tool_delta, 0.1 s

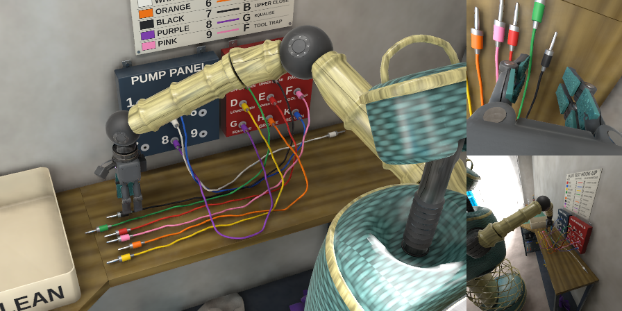R -263 1151 1194, -3 100 -3, -36 2 93, 55. Base. Camera 2007, 1 64 77, 100 -1 0

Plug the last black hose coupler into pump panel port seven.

R502500516507497503473 B500500500
